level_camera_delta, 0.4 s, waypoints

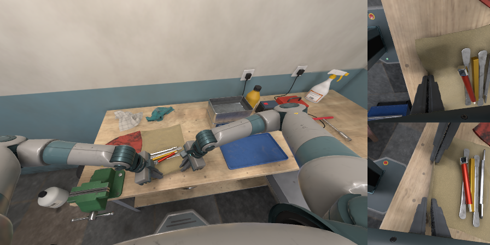R -5 651 255, -37 93 -6, -34 -7 94, 10. L -122 653 215, 37 93 5, -21 3 98, 2. Base. Head -8 48. Camera 1577, 0 75 67, 100 0 0

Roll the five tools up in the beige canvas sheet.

R501500500500500500491 L499500499500500500498 B500500500
